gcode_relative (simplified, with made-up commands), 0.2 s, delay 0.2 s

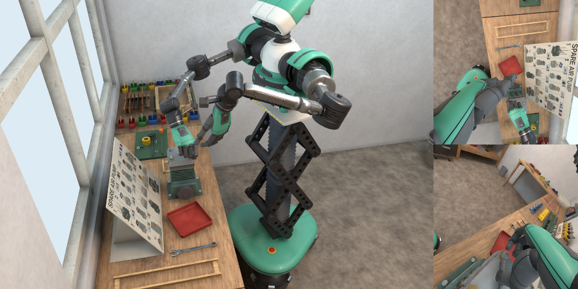R 487 112 195, -1 1 -100, -16 99 1, 9, tips 18 30 107, 18 64 108, 6 43 74, -10 40 66, -21 39 60. L 501 301 451, 32 -85 -41, 8 -41 91, 10, tips 69 -88 87, 29 -109 120, 5 -116 127, -18 -110 121, -41 -93 104. Base. Camera 838 1257 1057, -31 -77 -56, -91 40 -4

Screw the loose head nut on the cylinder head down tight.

T1 G91 G1 X1.3 Y0.5 Z-0.8 A0.0 B0.0 C0.0 S9.8
T2 G91 G1 X0.0 Y0.0 Z0.0 A0.0 B0.0 C0.0 S9.7
